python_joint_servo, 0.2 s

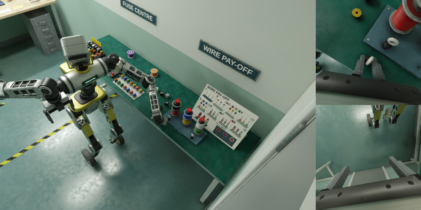R joints -4 128 40 111 -42 102 -138, 296 -274 437, 0 0 -100, 0 100 0, 110. L joints 62 30 -75 66 -128 103 145, 496 300 18, -17 44 -88, 94 35 0, 21. Torso joints 427. Base. Camera 1084 -409 1315, -43 48 -77, 71 71 4
right.servo_j([-0.074, 2.230, 0.703, 1.936, -0.726, 1.777, -2.411])
right.gripper.move(0.110)
left.servo_j([1.076, 0.523, -1.308, 1.153, -2.239, 1.805, 2.529])
left.gripper.move(0.021)
torso.move(0.427)
base.move(0.000, 0.000, 0.000)

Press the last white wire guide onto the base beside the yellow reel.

left.servo_j([1.086, 0.530, -1.306, 1.167, -2.235, 1.817, 2.522])
left.gripper.move(0.000)
